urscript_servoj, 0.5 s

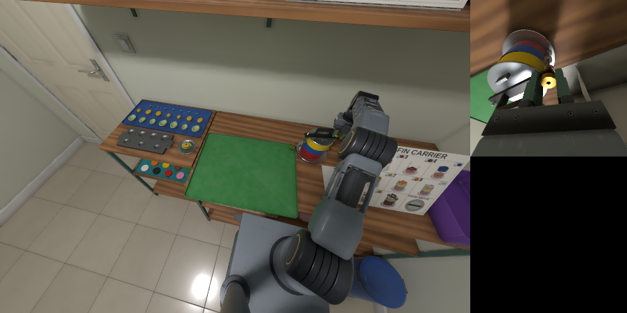R joints 17 61 46 0 73 -6, 658 -181 163, 1 -1 -100, -18 -98 1, 25. Torso joints 547. Base. Head 14 55. Camera 9 184 744, 55 14 -82, 25 -97 0
servoj([0.2918, 1.0603, 0.8033, -0.0063, 1.2695, -0.1089])
rq_move(188)
set_torso([0.547])
set_base([0.000, 0.000, 0.0000])
set_head([0.2528, 0.9679])

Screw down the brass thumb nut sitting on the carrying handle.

servoj([0.2938, 1.0690, 0.7906, -0.0015, 1.2724, 1.0334])
rq_move(212)
